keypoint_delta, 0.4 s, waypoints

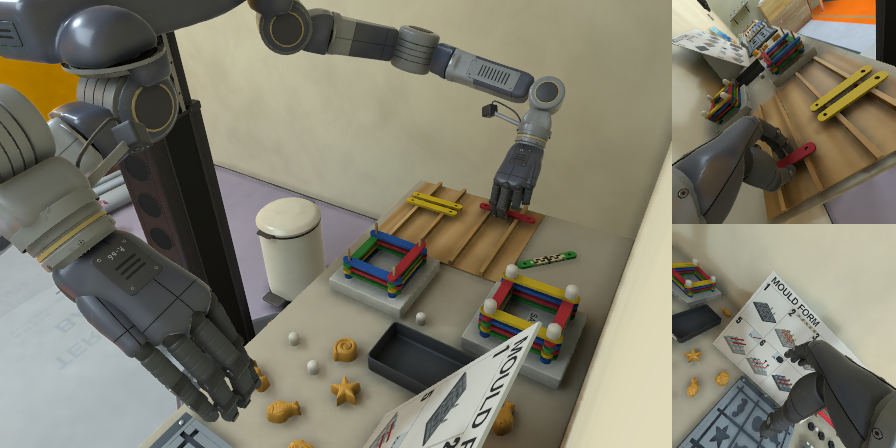R -153 344 280, 0 100 0, 90 0 -43, 96, tips 15 -12 123, 21 106 124, 4 106 125, -13 107 122, -28 104 102. L 311 590 843, 0 100 0, 59 0 80, 14, tips 15 -32 124, 24 -60 126, 7 -61 125, -10 -40 66, -21 -39 59. Base. Camera 1397, -4 58 81, 100 7 0

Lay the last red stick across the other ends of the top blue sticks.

R500500500500500500500500500 L500493499497501496502501504t500499500i499501500m499500500r500499498l500500499 B500500500
